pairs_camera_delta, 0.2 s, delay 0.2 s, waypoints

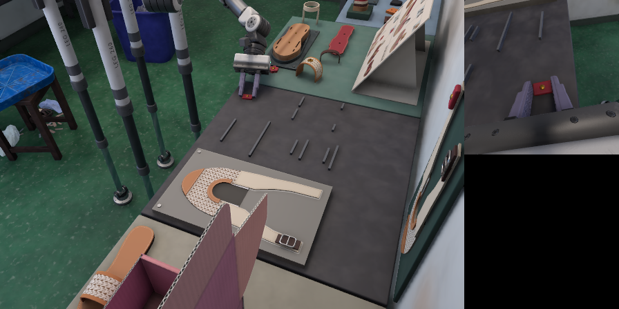R 49 -193 1188, -15 98 -13, -97 -12 20, 31. Base. Camera 1485, -5 -72 -69

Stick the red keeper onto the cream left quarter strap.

position x=+0 y=+0 z=-1 rotation rx=+0.3 ry=+0.7 rz=+0.1 grip=-6 | base forward=+0 left=+0 turn_left=+0.0
